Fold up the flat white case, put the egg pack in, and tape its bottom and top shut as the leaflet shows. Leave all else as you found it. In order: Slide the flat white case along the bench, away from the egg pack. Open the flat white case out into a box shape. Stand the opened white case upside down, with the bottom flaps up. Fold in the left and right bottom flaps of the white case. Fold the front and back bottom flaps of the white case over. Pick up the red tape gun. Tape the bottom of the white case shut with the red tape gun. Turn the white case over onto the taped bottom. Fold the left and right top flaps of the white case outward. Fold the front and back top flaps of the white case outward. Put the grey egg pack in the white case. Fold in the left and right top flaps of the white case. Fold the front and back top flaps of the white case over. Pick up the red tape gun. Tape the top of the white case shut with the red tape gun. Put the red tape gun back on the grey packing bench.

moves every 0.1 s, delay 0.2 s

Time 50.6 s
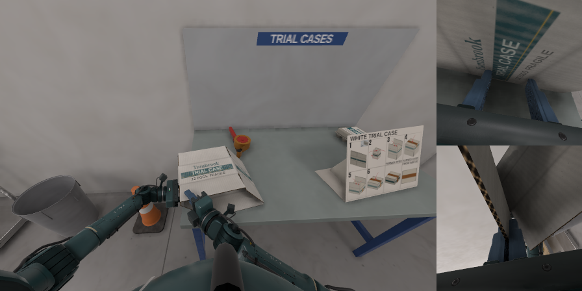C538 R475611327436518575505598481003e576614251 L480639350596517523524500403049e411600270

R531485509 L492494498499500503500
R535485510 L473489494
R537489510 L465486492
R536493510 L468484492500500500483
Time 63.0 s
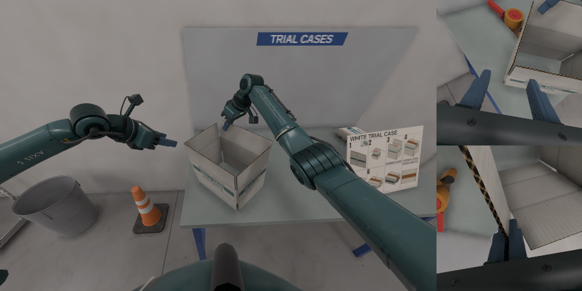C538 R509579385465590526433495426003e558558307 L462571352550565558575501434055e380554273

R491497490
hold
R500500500
hold
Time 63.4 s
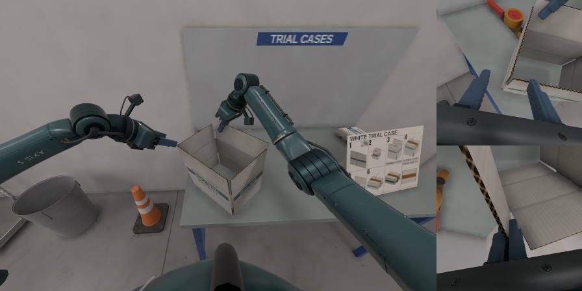C538 R505578381465590526434495425003e557561307 L462571352550565557575501434055e380554273

R500500500499500500500
R501505501
R502510503500500500500
R505513506501500499500
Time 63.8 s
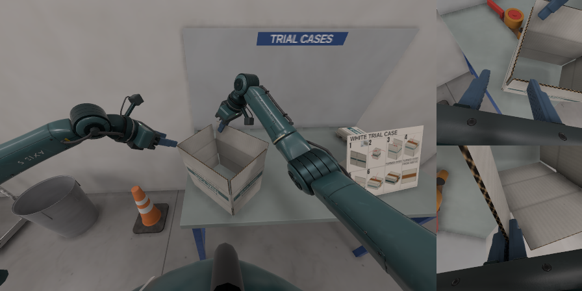C538 R506579382464590525434495425003e557561307 L462571352550565557575501434055e380554273

R508512508
R509510508500500499500
R509510508501500498500
R508511509
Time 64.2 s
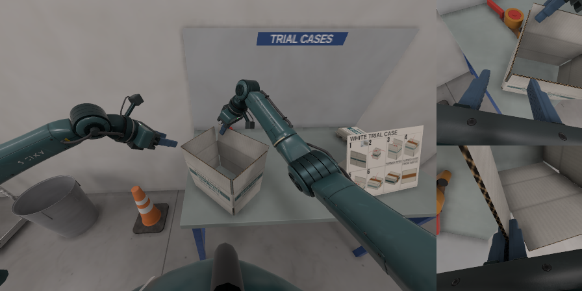C538 R508584385465590526434496425003e558562306 L462571352550565557575501434055e380554273

R508511509501499498500
R503509510
R497506510
R491503510
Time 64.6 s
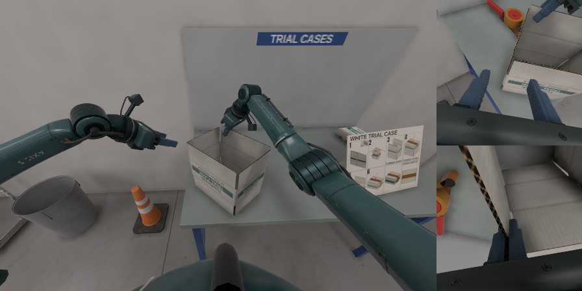C538 R511588389466590528434499425003e557560307 L462571352550565557575501434055e379554273

R490502509
R493502506
hold
hold
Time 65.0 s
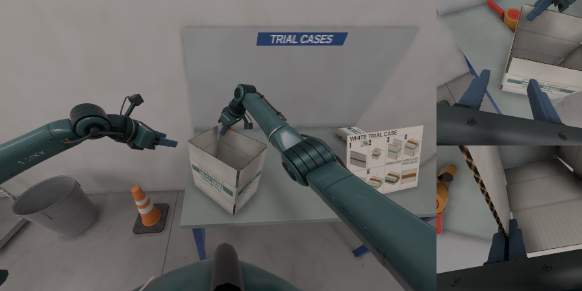C538 R508589393467590527434499425003e551553308 L462571352550564558575501434055e380554273

R497502503501500500536 L510502508495500504540
R495502505 L520504516490500508540
R496501504 L525505520487499511540
R500497501 L525504519488499511536e538492545
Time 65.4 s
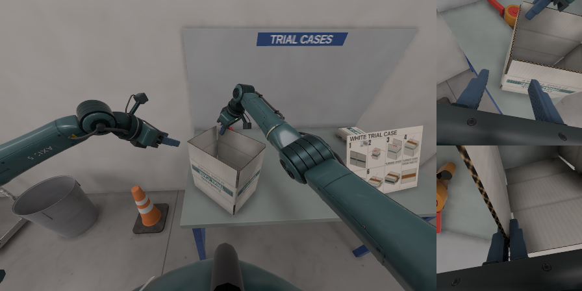C538 R507589394467590528434499425013e549551308 L467572356547571552575500433068e385555281

R505486496 L525503517488499511500
R509475493501501500469 L523503516489499511500
R514467487 L523503517489500510500
R517462481501500502500 L523503517489500510500
